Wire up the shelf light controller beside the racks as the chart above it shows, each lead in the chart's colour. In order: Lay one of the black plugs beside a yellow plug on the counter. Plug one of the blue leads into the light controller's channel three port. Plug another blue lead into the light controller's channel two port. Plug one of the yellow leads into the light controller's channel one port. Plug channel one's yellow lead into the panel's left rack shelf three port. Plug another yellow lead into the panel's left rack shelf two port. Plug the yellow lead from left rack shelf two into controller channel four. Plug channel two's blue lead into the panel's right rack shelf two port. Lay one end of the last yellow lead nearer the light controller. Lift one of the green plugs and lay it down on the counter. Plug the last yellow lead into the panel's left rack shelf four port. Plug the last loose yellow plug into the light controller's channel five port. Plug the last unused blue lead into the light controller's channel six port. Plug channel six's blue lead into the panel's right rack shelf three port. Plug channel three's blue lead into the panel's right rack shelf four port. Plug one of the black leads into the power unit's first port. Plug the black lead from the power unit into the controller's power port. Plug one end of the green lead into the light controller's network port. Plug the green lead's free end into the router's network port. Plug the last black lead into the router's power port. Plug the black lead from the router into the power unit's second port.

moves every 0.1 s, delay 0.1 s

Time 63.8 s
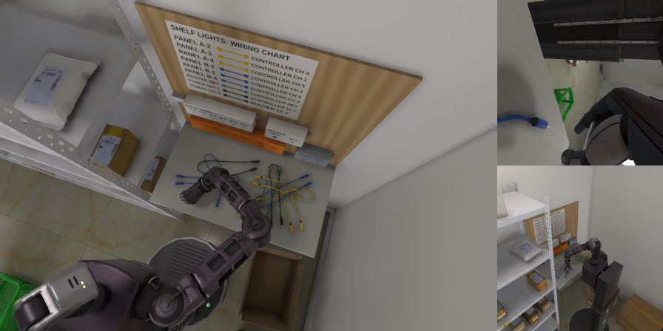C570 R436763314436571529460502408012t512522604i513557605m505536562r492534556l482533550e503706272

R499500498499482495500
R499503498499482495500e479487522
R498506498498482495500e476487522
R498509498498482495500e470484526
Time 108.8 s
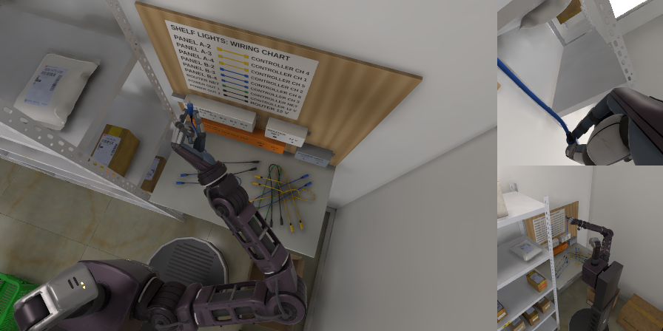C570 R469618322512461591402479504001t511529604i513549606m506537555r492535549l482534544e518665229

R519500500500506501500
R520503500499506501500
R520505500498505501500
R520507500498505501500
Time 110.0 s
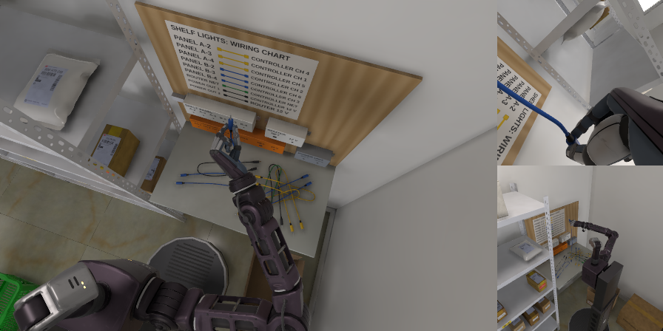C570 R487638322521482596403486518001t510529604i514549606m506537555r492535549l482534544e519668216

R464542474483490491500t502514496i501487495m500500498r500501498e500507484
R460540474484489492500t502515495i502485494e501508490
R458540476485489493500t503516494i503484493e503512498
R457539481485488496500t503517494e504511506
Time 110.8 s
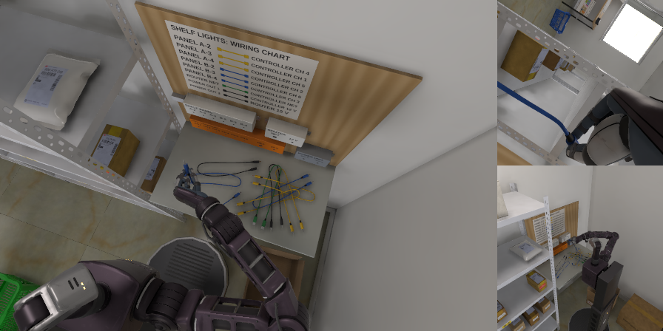C570 R454672307487523596401499487000t510530605i513548605m506537553r492536547l482535543e519671215

R458540518481484512500
R462540526481487513500
R466539532481491512500
R472540539481496511500
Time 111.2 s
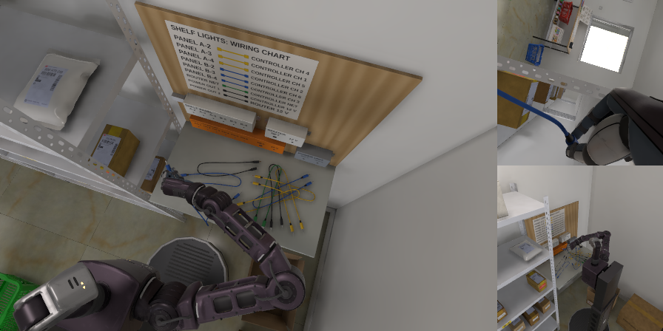C570 R438689315464543583407478471000t510530605i513548605m506537553r492536547l482535543e519672235

R480540544482501510500
R494539546485508507500
R507538547487513505500
R517537547489515504500
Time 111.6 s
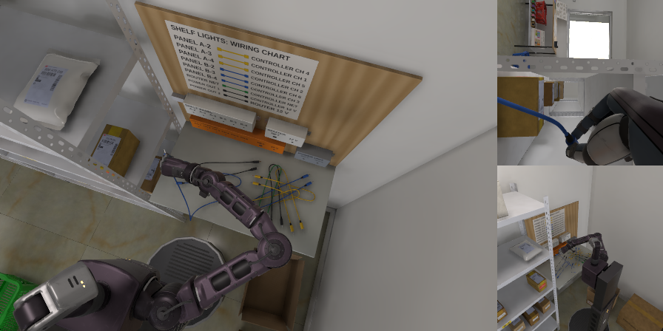C570 R432705332460556573410460481000t510530605i513548605m506537553r492536547l482535543e514681256

R522538545491514503500
R525540543492513502500
R526542540492513502500t504517493i503485494
R528543536492513501500
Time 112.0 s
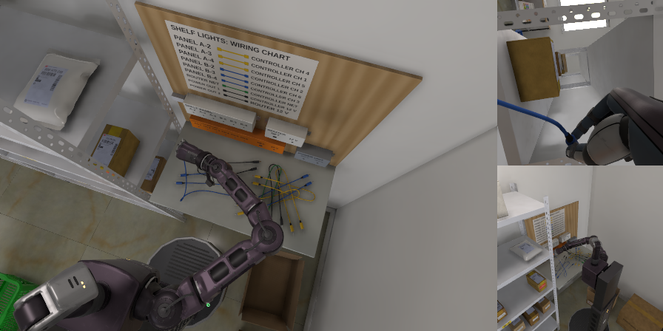C570 R441722350470564571411455503000t510530605i514548605m506537553r492536547l482535543e511690264

R530544531492514501500
R530547520491514500500
R529550510490515500500
R527546514492516498500
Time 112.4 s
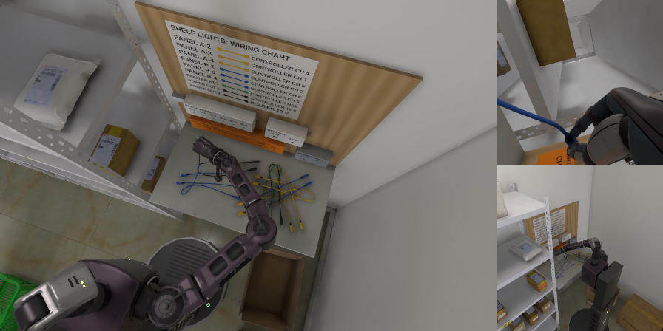C570 R453740360480572566414454524000t510531604i516548606m506537553r492536547l482535543e507699268

R524538525495516496500
R516524529498512496500
R509512523500508497500
R504502512501504498500t505515495
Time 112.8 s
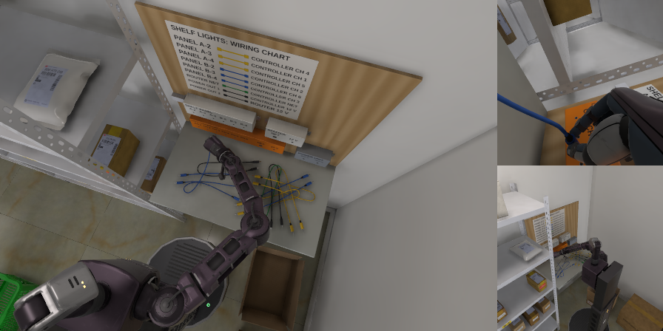C570 R462754369494577564419459542000t510531604i516548606m506537553r492536547l482535543e503706272

R502499504t505513496i499486495
Rt505509498i498491497
Rt505508498i499492497
R499499500500500499500t503508498m500500501r500500501
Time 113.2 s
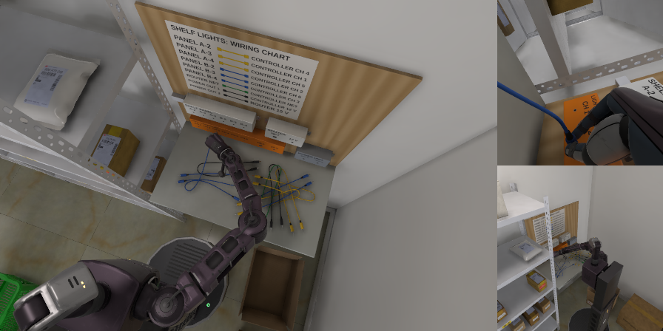C570 R463755371497576564420460544001t512530605i513549606m506537553r492536547l482535543e501706274

Rl500499501
Rt500509497m500500502
R499499500501498500500
R499500500502493500500
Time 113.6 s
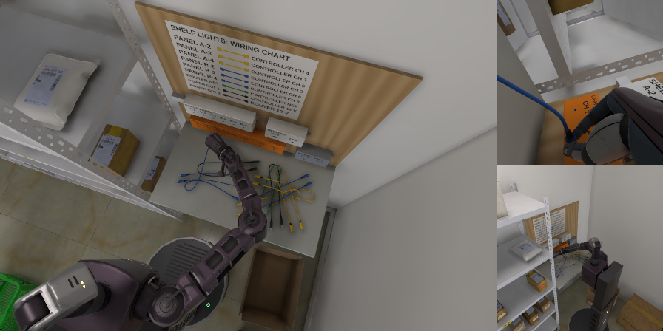C570 R463754371497576564419460543001t514530605i513549606m506537554r492536548l482534544e501706274

R500500501502489499500
R500500502502488499500t499508498
R500499501502491499500
R499500500502495500500t499509497
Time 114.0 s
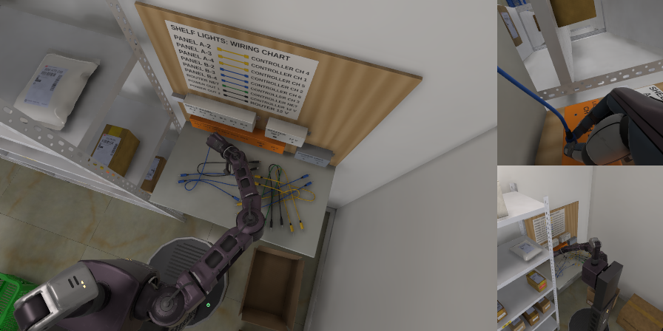C570 R464755372489575566414460531001t513530605i513549606m506537555r492536548l482534544e499708275

hold
Rt500509497
hold
hold
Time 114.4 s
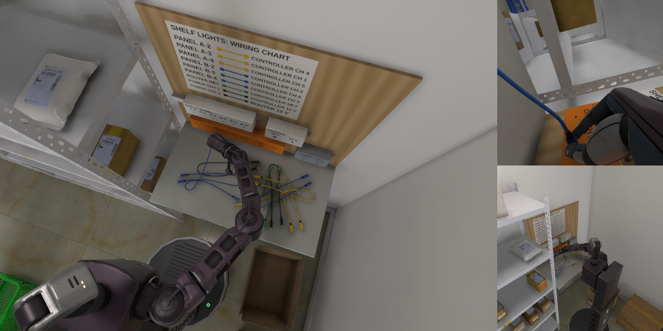C570 R464755372487574566413459528001t512530605i513549606m506537555r492536548l482534544e498710276

hold
hold
R500499499
hold
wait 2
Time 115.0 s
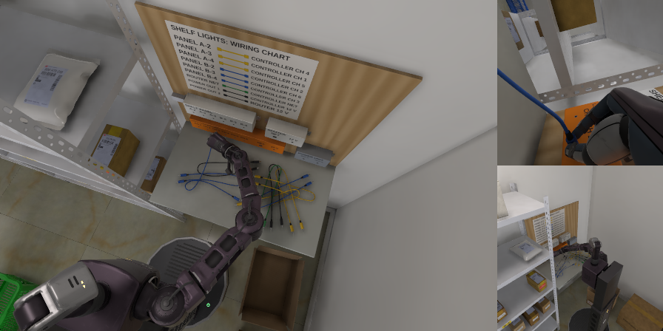C570 R464755372487574566413459528001t512530605i513549606m506537555r492536548l482534544e498710276

R493500493498501496500
R486503486496501492500
R474509483495502489500t500509497i502491497
R466517484494503487500t500511497i502489497m500500499
